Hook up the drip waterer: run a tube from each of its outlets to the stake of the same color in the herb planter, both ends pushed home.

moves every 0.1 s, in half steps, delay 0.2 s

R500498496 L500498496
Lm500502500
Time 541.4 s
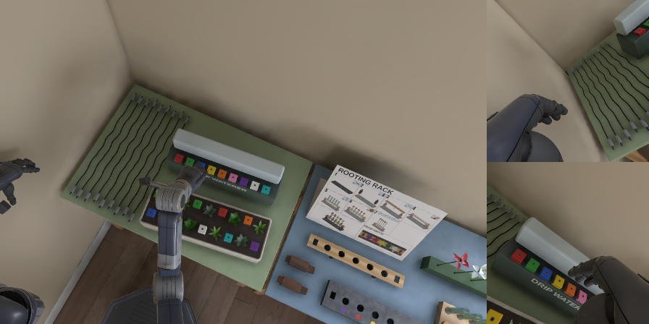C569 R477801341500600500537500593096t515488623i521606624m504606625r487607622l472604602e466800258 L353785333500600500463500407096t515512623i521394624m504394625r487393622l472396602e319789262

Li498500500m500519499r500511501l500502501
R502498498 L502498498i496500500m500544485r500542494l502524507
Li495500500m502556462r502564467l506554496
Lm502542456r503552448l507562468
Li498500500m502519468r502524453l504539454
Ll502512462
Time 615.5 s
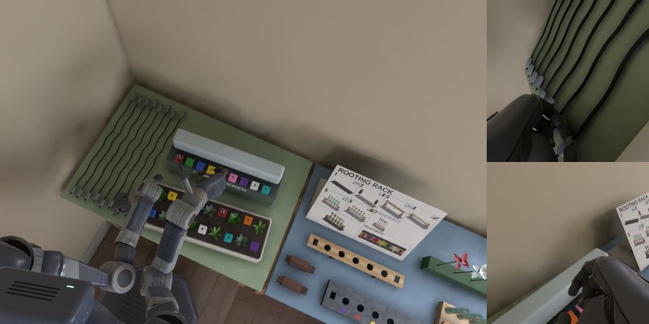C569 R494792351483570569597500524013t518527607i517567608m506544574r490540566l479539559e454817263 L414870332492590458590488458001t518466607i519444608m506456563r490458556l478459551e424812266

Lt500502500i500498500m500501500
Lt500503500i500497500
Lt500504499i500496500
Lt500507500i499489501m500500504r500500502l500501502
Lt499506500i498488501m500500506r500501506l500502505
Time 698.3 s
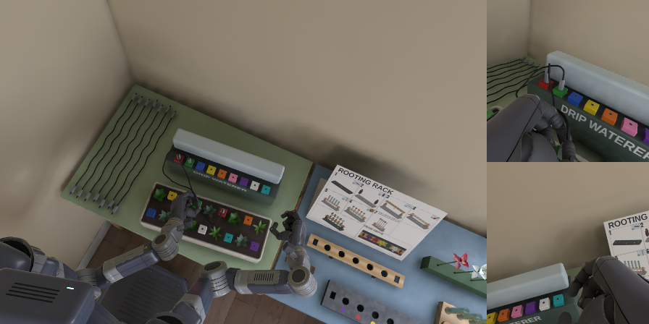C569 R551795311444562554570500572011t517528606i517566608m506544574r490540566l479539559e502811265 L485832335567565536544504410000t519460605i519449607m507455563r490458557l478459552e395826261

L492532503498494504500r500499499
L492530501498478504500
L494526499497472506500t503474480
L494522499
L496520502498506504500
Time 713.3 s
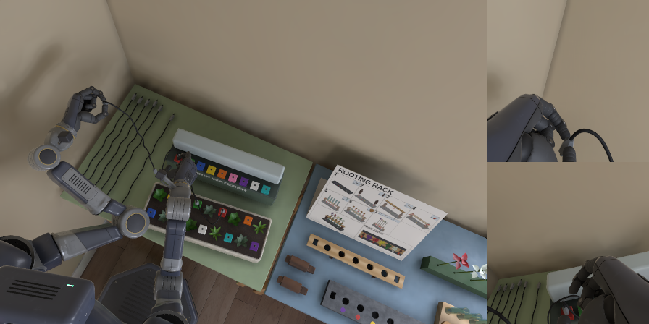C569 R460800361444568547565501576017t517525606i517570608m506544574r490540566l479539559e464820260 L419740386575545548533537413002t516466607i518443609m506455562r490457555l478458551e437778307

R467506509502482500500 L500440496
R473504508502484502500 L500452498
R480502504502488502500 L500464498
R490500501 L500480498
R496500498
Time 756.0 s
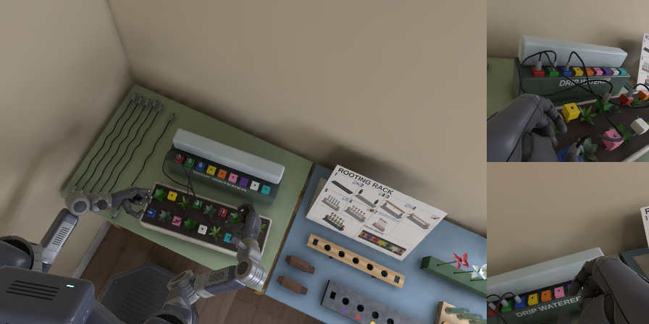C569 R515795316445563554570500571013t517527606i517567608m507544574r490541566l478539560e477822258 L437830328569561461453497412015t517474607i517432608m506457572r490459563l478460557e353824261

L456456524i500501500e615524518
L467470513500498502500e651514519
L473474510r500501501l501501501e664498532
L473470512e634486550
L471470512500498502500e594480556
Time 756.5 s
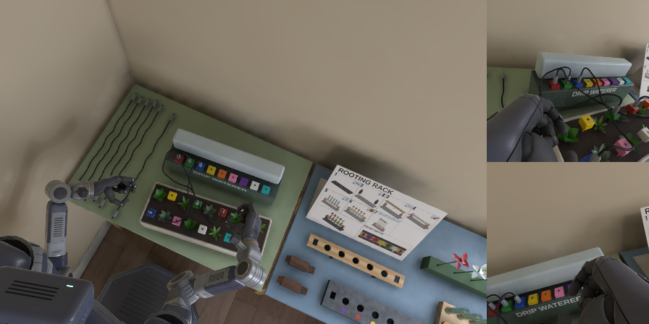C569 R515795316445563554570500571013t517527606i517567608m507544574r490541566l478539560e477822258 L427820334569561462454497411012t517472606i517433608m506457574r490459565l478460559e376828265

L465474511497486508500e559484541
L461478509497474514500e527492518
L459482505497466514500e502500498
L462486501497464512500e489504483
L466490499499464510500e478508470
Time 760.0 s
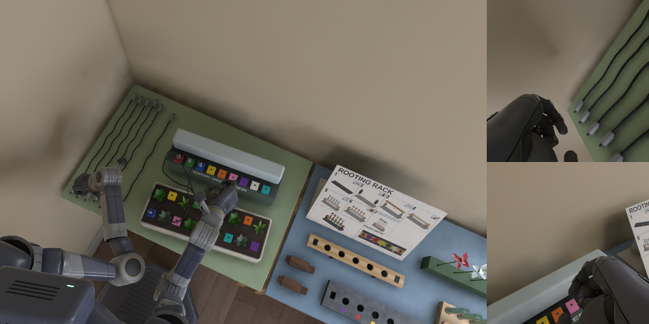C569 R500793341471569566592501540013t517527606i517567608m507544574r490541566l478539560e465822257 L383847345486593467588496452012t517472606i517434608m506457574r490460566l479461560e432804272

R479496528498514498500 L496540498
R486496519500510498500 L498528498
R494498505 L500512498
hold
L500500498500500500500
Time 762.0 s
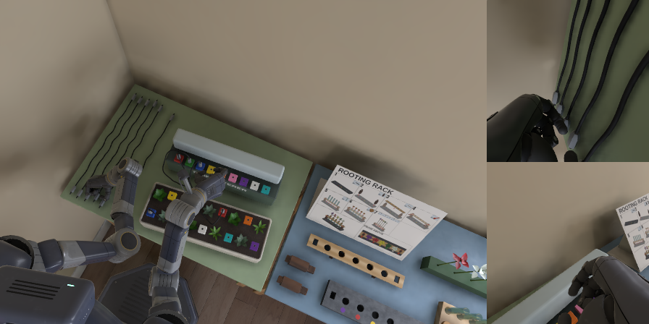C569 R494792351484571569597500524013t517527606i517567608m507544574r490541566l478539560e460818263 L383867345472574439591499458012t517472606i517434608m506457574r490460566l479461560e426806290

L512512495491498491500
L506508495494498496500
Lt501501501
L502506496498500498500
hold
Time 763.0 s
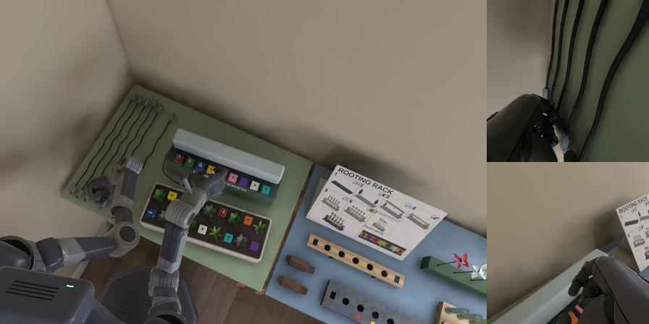C569 R494792351483571569597500524013t517527606i517567608m507544574r490541566l478539560e460818263 L385869344478570433592492462012t517472606i517433607m506457574r490460566l479461560e426804294

hold
L502506496i500505501
Lt501498500
Lt501497500i501505501
Li501505500
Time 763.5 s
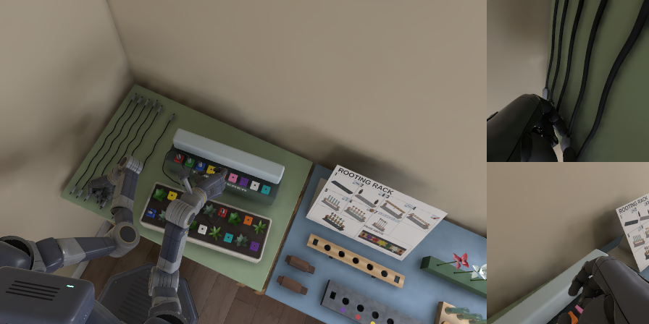C569 R494792351484571569597500524013t517527606i517567608m507544574r490541566l478539560e460818263 L385869344478570433592492462006t517468607i518437608m506457574r490460566l479461560e426804294

Lt501497500i501505500
Lt501497498i501505498m500500499
Lt502485491i503515491m500500497r500500498l500499498
Lt504476483i506524483r500500497l501500497
Lt505473480i506526481m500500497
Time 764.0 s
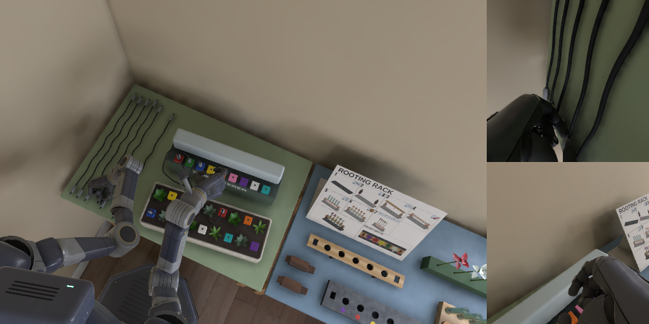C569 R494792351484571569597500524013t517527606i517567608m507544574r490541566l478539560e460818263 L385869344478570433592492462003t517466607i518440608m506457574r490460566l479461560e426804294

Lm500500497r500500497l501500497
L502500496m500500497r500500497
L500494496t504473479m500500497l500500497
Li506526481m500500497r500500497l500500498
Lt503474480m500500497l500500498
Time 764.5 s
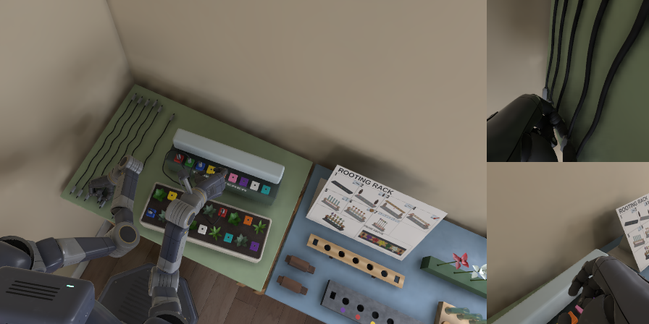C569 R494792351484571569597500524013t517527606i517567608m507544574r490541566l478539560e460818263 L386869344478570433592492461001t518464607i518441607m506457569r490460561l479461555e426804294

Lt503477483i505523485m500500497r500499497l500499498
Lt502481487i504520488m500500497r500499497l500499498
Lt501485490i503516491m500500497l500499498
Lt501485491i503515492m500499498r499499498
Ll500499499
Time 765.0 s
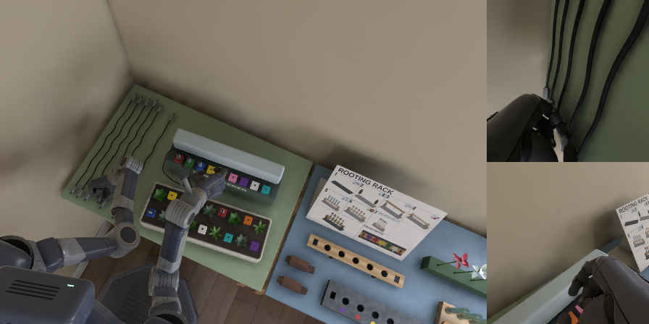C569 R494792351484571569597500524013t517527606i517567608m507544574r490541566l478539560e460818263 L386869344478570432592492461000t518464607i518441608m506457565r491459558l479460552e426804294

hold
Rt500499500i500501500 L500498498m500499500r500498500l500499500
Rt500497500i500503500 L500490498t501486492i503514493
L500478498t501487492i503513493
L500462498t500488493i502512494
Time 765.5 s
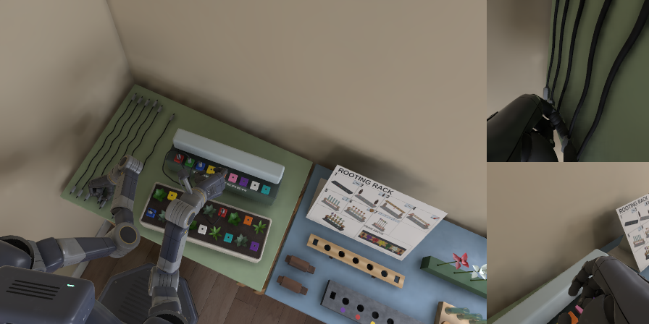C569 R494792351484571569597500524013t517527606i517567608m507544574r490541566l478539560e460818263 L386869344478570432592492461001t518465607i518442608m506456563r490458556l478459551e426804294

L500448498502500498500t501489493i502511494e519484492
L504442504508504495500t501489494e523482486
L509440511515508489500i502510494e524484476
L513442517521512486500t501490494e522484472
L512444519526514482500
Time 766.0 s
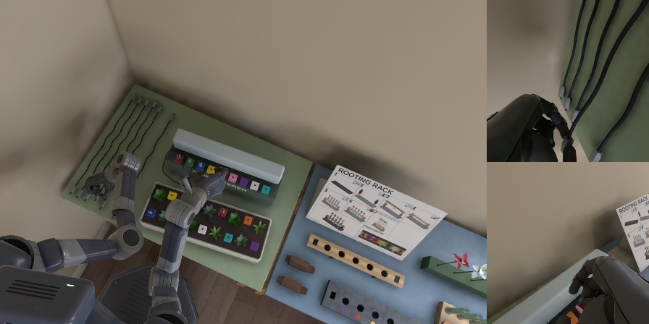C569 R494792351484571569597500524017t517524606i517570608m507544574r490541566l478539560e460818263 L386858345479573435591491460002t517465607i520442609m506455563r490457556l478458551e430802291

L514446521528514480500
L514446521528514480500
L514446521526514480500
L514448521526514480500i501509495
L514448521528514480500e515482483
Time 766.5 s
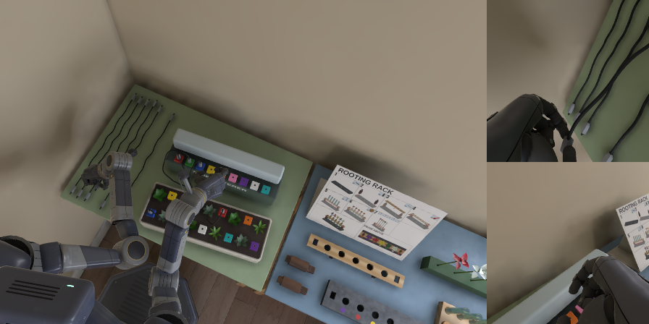C569 R494792351483571569597500524017t517524606i517570608m507544574r490541566l478539560e460818263 L390844351486589456584487447002t517466607i519442608m506455563r490457556l478458551e436798282

L512448521528516480500e515482485
L512448521528516480500e513484489
L512448521528514480500
L512448521528514480500
L512448521528514480500
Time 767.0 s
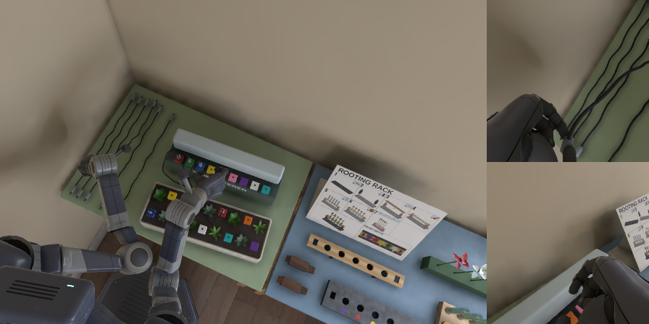C569 R494792351483571569597500524017t517524606i517570608m507544574r490541566l478539560e460818263 L394830359499598482572488432002t517466607i518442608m506455563r490457556l478458551e440793278

L512450521528514480500
L512450521528514478500
L512450521528514478500
L512450523528514480500
L512450523528514480500
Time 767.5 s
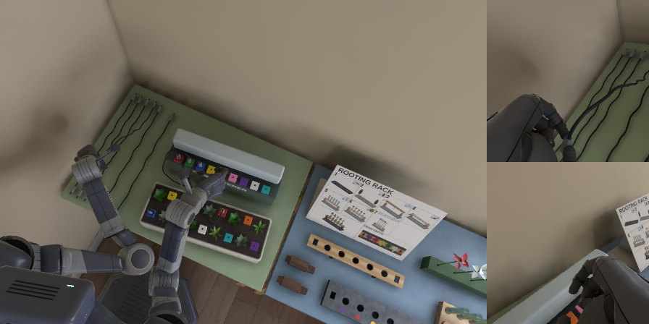C569 R494792351483571569597500524017t517524606i517570608m507544574r490541566l478539560e460818263 L399816366517598506560494421002t517466607i518442608m506455563r490457556l478458551e441790278

L512450521528514478500e503488516
L512452521528514478500e502490518
L510452521528514480500e498496522
L512452521528514480500t501489494i502510494e496498524
L512452523528514480500t501490495i502509495e496498526
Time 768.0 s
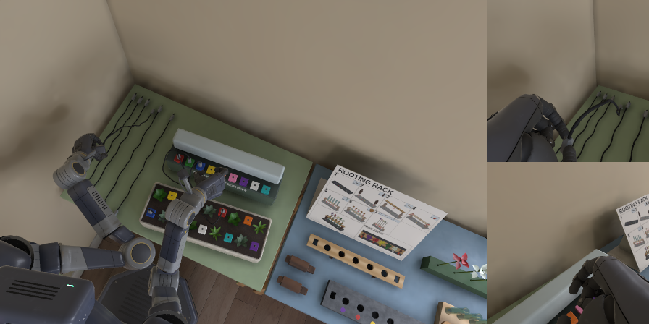C569 R494792351483571569597500524017t517524606i517570608m507544574r490541566l478539560e460818263 L404801374540587529548507413002t517466607i518442608m506455563r490457556l478458551e442788283

L512456523526514480500
L512456521526514480500t501489494i502510494
L510458519526512482500t501490495i501509495
L509462517521512484500
L509468515519510484500
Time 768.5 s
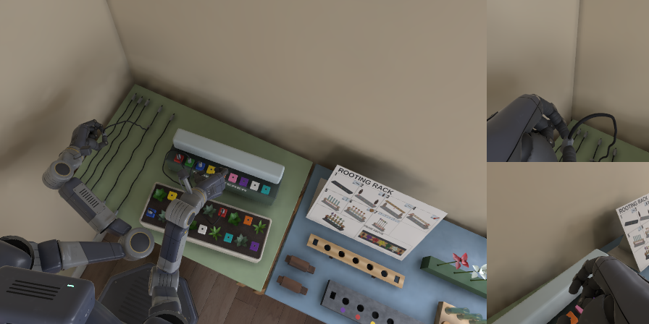C569 R494792351484571569597500524017t517524606i517570608m507544574r490541566l478539560e460818263 L408789381557571541540520410002t517466607i519442608m506455563r490457556l478458551e441787289

L507470515517508485500
R494500499500498500500 L507474513515508489500
R484502503500494500500 L507478511513508491500
R473506506500488500500 L505478508513506491500
R465506509500482502500 L503476506511504491500
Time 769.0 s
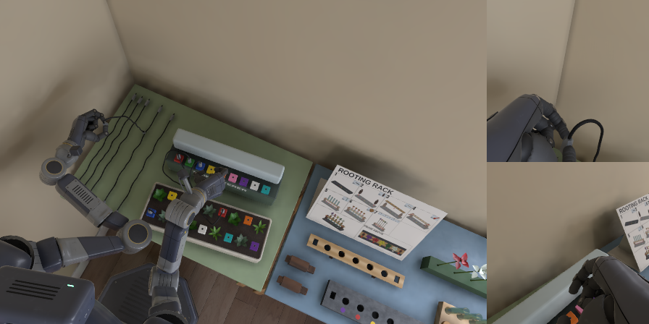C569 R494792351483571569597500524017t517524606i517570608m507544574r490541566l478539560e460818263 L410780386569555546535531412002t517466607i518442608m506455563r490457556l478458551e439788294

R457506512502478502500 L504472504509504493500e501486512
R449508514502476500500 L504466504506504495500e503480516
R440510517502472500500 L500456502504502496500e504478518
R434512520502468502500 L500446498e504472520
R430512522502466502500 L500432498e504460526
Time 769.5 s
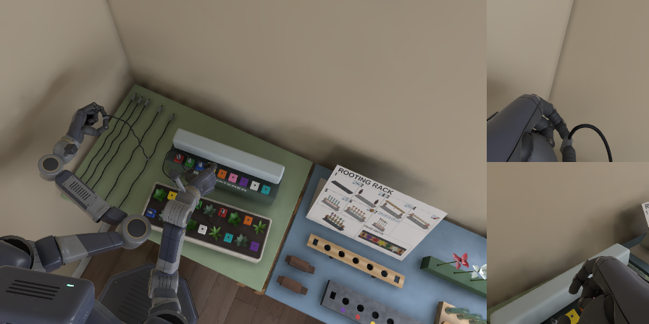C569 R483794354471570565591500540017t517524606i517570608m507544574r490541566l478539560e460819261 L412772388575546548533537413002t517466607i518442609m506455563r490457556l478458551e438785298

R428512522502466502500 L498414498e503450532
R430512522502466502500 L498404498e503442534
R432512520504468502500 L500400496e501438532
R438510519502470502500 L500404496e497440530
R444508517502472500500 L500412496e496446526
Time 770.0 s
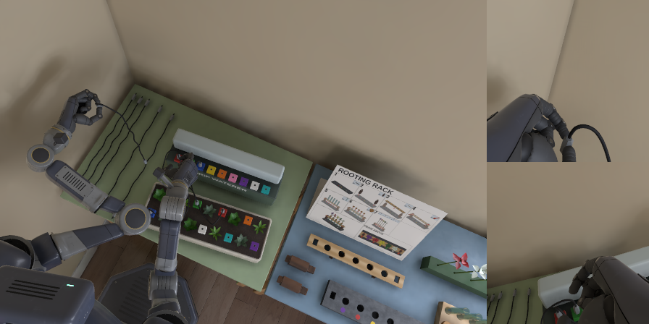C569 R463798360451569554574501567017t517524606i517570608m507544574r490541566l478539560e459819260 L412752389575545548533537413002t517466607i518442609m506455563r490457556l478458551e439773305

R451506514502476500500 L498426498502500500500e496454520
R459506513502480502500 L500436498
R467504509502484502500 L500448498
R473504506502488500500 L500460496
R484502503502492500500 L500474496
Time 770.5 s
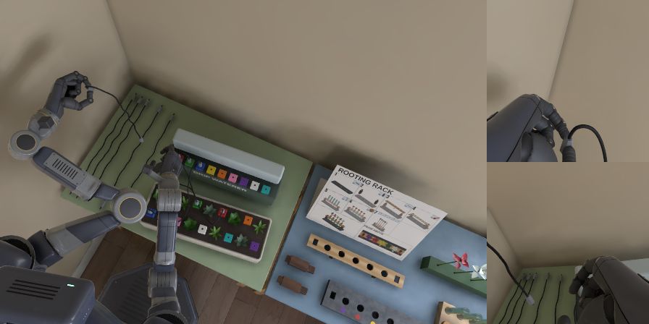C569 R448801365439568541556500583017t517524606i517570608m507544574r490541566l478539560e459819263 L412730389575545548533538413002t517466607i518442609m506455563r490457556l478458551e438759312

R492500499
R500498498500500500500
R500498498
hold
hold
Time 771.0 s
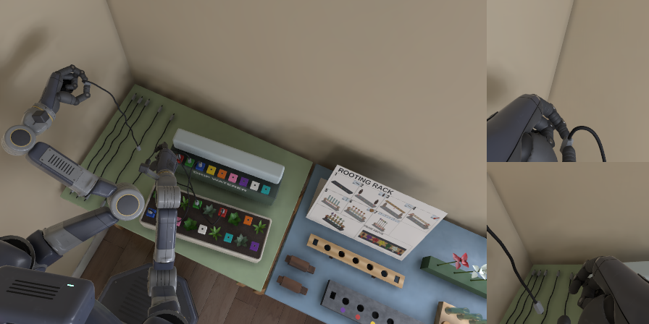C569 R444802366436567537550500586017t517524606i517570608m507544574r490541566l478539560e459818263 L412725389575545548533538413002t517466607i518442609m506455563r490457556l478458551e438756313

hold
hold
hold
hold
hold
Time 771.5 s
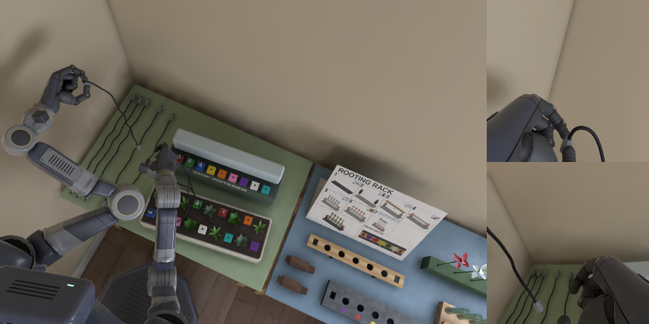C569 R444802366436567538550500586017t517524606i517570608m507544574r490541566l478539560e459818263 L412725389575545548533538413002t517466607i518442609m506455563r490457556l478458551e438756313

hold
hold
hold
hold
hold
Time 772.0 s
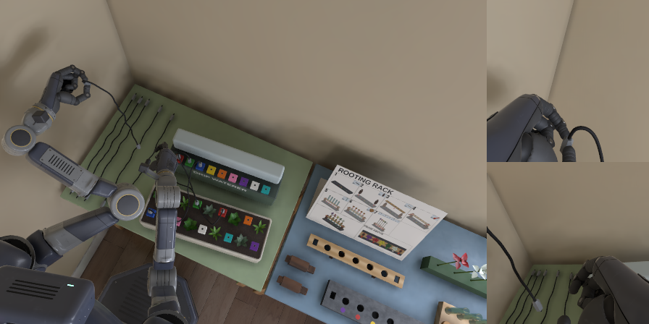C569 R444802366436567538550500586017t517524606i517570608m507544574r490541566l478539560e459818263 L412725389575545548533538413002t517466607i518442609m506455563r490457556l478458551e438756313

hold
hold
hold
hold
hold
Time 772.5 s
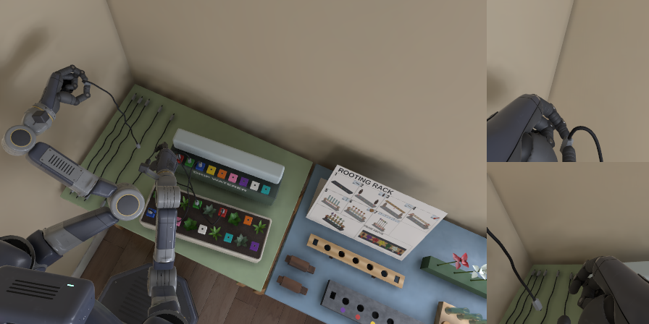C569 R444802366436567538550500586017t517524606i517570608m507544574r490541566l478539560e459818263 L412725389575545548533538413002t517466607i518442609m506455563r490457556l478458551e438756313

hold
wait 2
R496510504
R491524511
R486536519
R484540523498500498500
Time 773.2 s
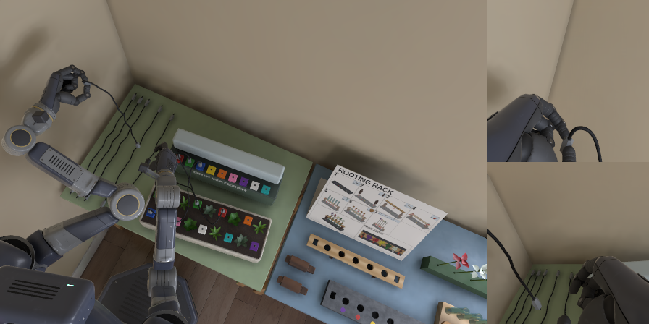C569 R443803367436567538550500586017t517524606i517570608m507544574r490541566l478539560e459818263 L412725389575545548533538413002t517466607i518442609m506455563r490457556l478458551e438756313

R482544525
R482544527
R480538524
R476528520
R477516516e485490507
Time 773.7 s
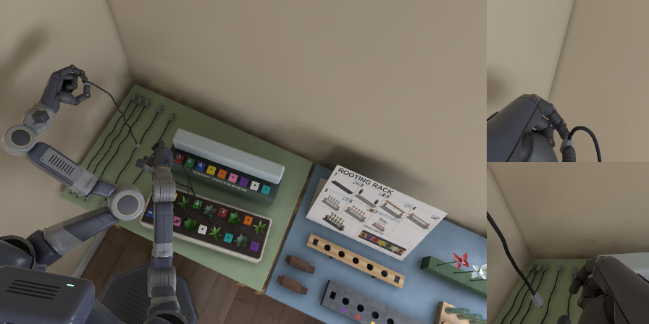C569 R439815374437568536550500586017t517524606i517570608m507544574r490541566l478539560e458818263 L412725389575545548533538413002t517466607i518442609m506455563r490457556l478458551e438756313

R479506512
R488500505
R496500500500500498500
hold
hold
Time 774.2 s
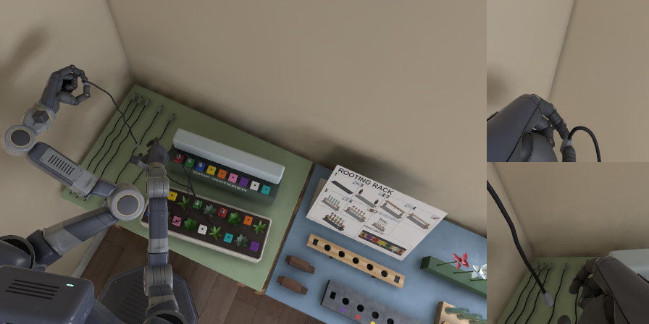C569 R434819378437568537550500586017t517524606i517570608m507544574r490541566l478539560e456817264 L412725389575545548533538413002t517466607i518442609m506455563r490457556l478458551e438755313

hold
hold
hold
R502496498
hold
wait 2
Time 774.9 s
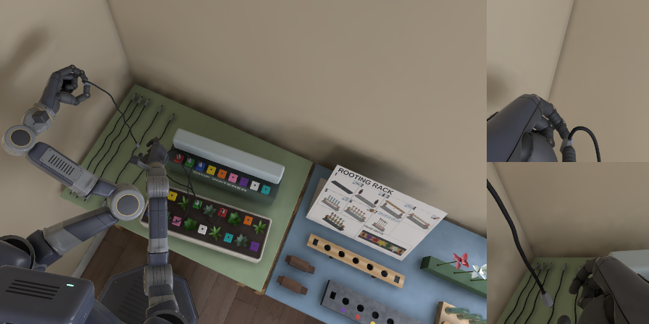C569 R434818378437569537550500586017t517524606i517570608m507544574r490541566l478539560e456816264 L412725389575545548533538413002t517466607i518442609m506455563r490457556l478458551e438755313

R490500503
R481502510
R477504514
R477504512
R477504512
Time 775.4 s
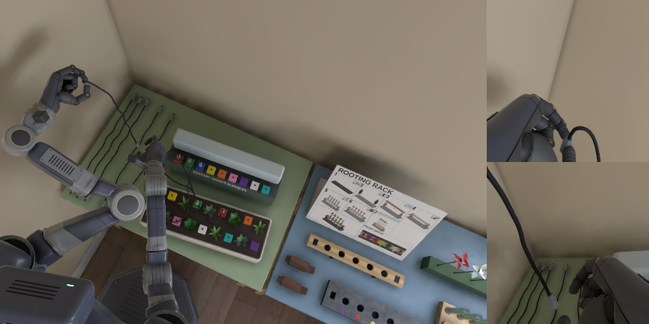C569 R431819380437569537550500586017t517524606i517570608m507544574r490541566l478539560e455816265 L412725389575545548533538413002t517466607i518442609m506455563r490457556l478458551e438755313

R479502512500500502500
R488500505
R496498500
hold
hold
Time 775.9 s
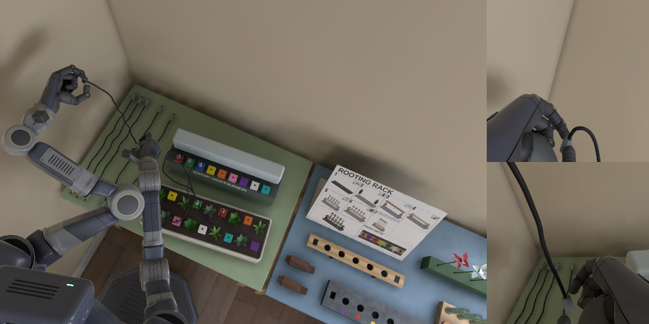C569 R426820383437568536550501586017t517524606i517570608m507544574r490541566l478539560e453813268 L412725389575545548533538413002t517466607i518442609m506455563r490457556l478458551e438755313

R500502500502500500500t500505500i500495500
R500504502
Ri500495500
R500498500i500495500
Rt500501500i501495500
Rt500501500i501495500
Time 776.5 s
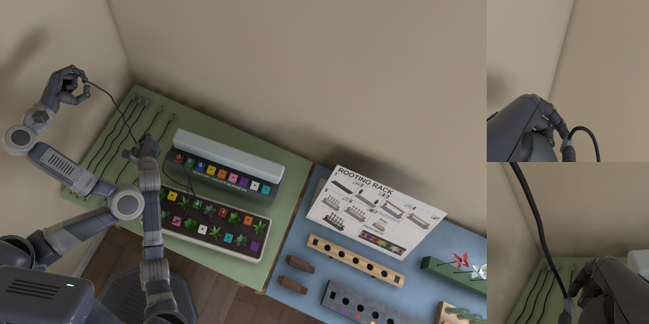C569 R426820384437568537550500586010t517529606i518564608m507544574r490541566l478539560e453813268 L412725389575545548533538413002t517466607i518442609m506455563r490457556l478458551e438755313

R500498496t500503500i501495500
Rt500504500i500495500
Rt500504500i500495500
Rt500500499i500499500
Rt501505497i501495496m500500499r500500499l501500499
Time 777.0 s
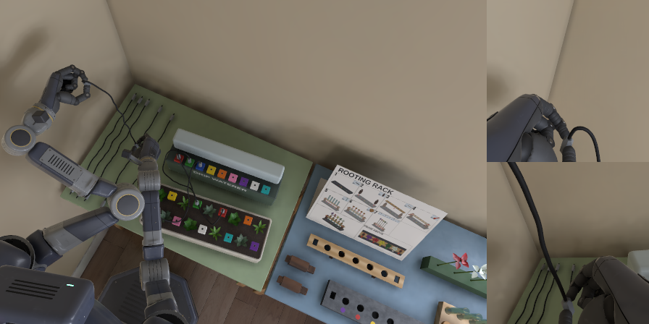C569 R426820384437568537550500586004t517532607i518558608m507544574r490541566l478539560e453813268 L412725389575545548533538413002t517466607i518442609m506455563r490457556l478458551e438755313

Rt502511493i503489492m500500497r500500497l501500497
Rt502516491i503485490
Rm500500497r500500497
Rt501516491i499484490m500500497r500500497l501500497
Rm500500497
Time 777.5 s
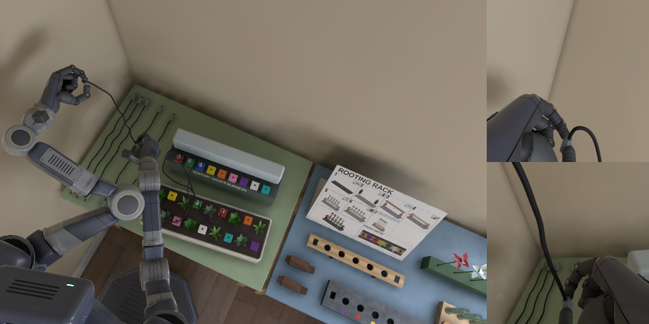C569 R426820384437568537550500586002t518534606i522557608m507544571r490540563l479539557e453813268 L412725389575545548533538413002t517466607i518442609m506455563r490457556l478458551e438755313

Rm500500497r500500497
Rt502516491i502483489m500500497r500501497l500500498
hold
Rm500500497r500501497l500501498
hold
